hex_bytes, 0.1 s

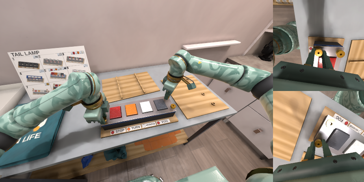R 178 392 345, 0 100 0, -60 0 -80, 23. L -153 391 203, 1 100 0, -4 0 100, 23. Base. Head -14 46. Camera 1269, 0 72 70, 100 0 0

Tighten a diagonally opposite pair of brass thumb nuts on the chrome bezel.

800800800800800800DEF800800800800800800DEE800800800800800
